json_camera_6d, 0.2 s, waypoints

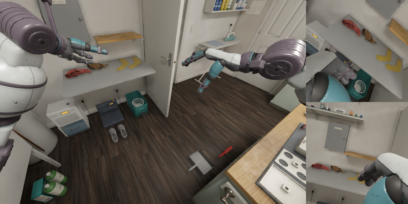R 175 -115 486, -53 45 72, -34 -89 31, 119, tips 21 -14 152, 30 130 154, 6 130 154. L -260 -213 514, 61 -7 79, 79 3 -61, 119, tips 21 14 152, 30 -130 154, 6 -130 154. Base. Head 0 43. Camera 648, 0 -73 -68
{"right": {"position": [0.175, -0.115, 0.486], "rotation": [-0.779, 0.083, -0.621, -0.342, -0.887, 0.311], "gripper": 0.119, "thumb": [0.021, -0.014, 0.152], "index": [0.030, 0.130, 0.154], "middle": [0.006, 0.130, 0.154]}, "left": {"position": [-0.260, -0.213, 0.514], "rotation": [-0.023, -0.997, -0.073, 0.792, 0.027, -0.611], "gripper": 0.119, "thumb": [0.021, 0.014, 0.152], "index": [0.030, -0.130, 0.154], "middle": [0.006, -0.130, 0.154]}, "base": [0.000, 0.000, 0.000], "head": [0.003, 0.750]}

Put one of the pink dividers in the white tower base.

{"right": {"position": [0.176, -0.115, 0.486], "rotation": [-0.779, 0.083, -0.621, -0.342, -0.887, 0.311], "gripper": 0.119, "thumb": [0.021, -0.013, 0.152], "index": [0.030, 0.130, 0.154], "middle": [0.006, 0.130, 0.155]}, "left": {"position": [-0.260, -0.213, 0.514], "rotation": [-0.023, -0.997, -0.073, 0.791, 0.027, -0.611], "gripper": 0.119, "thumb": [0.021, 0.013, 0.152], "index": [0.030, -0.130, 0.154], "middle": [0.006, -0.130, 0.154]}, "base": [0.017, 0.015, -0.058], "head": [0.003, 0.750]}
